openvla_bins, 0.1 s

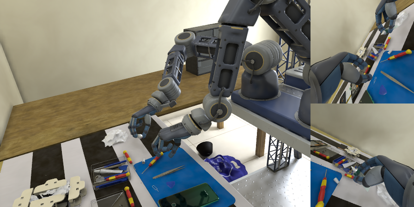R -59 116 886, -9 99 -10, -95 -12 -28, 14, tips 13 26 104, 20 52 105, 6 53 105, -8 36 47. L 30 153 742, -20 90 38, 98 19 8, 24, tips 13 -21 105, 20 -57 105, 5 -57 105, -8 -34 56. Camera 1225, -11 -90 -42

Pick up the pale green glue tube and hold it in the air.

127 126 127 106 135 130 1 128 128 128 128 128 128 128 128 128 128 128 128 128 128 128 128 128 128 76 128 128 128 128 128 128 128 128 128 128 128 128
